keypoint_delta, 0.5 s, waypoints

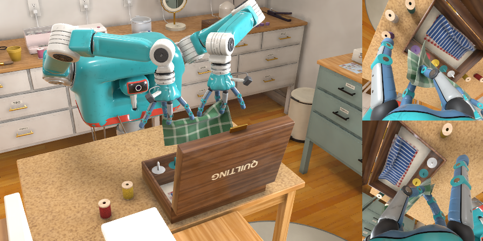R -40 575 993, 6 99 -11, -29 12 95, 0, tips 0 -3 121, 83 0 119, 0 10 120, -76 0 122. L 130 575 1064, 6 99 -12, 29 -13 -95, 0, tips 0 0 124, 75 0 122, 0 -10 126, -75 0 122. Base. Camera 794, 0 50 87, 100 0 0

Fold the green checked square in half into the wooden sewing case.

R498501499499499500499499500t500509494i502500499m500491495r500500500 L499500499501499496499500504t500485490i500500500m500524484r500500500 B503499496
